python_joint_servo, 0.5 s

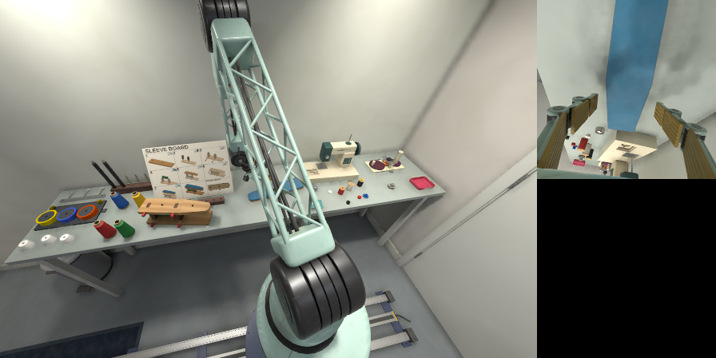R joints 30 53 125 94 -35 -4, 457 -473 57, -29 -49 -82, 86 -51 0, 118. Torso joints 218. Base. Camera 30 145 850, 44 -56 -70, -79 -61 0
arm.servo_j([0.528, 0.922, 2.177, 1.644, -0.611, -0.076])
arm.gripper.move(0.118)
torso.move(0.218)
base.move(0.000, 0.000, 0.000)

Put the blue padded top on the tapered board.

arm.servo_j([0.552, 0.969, 2.167, 1.564, -0.609, -0.010])
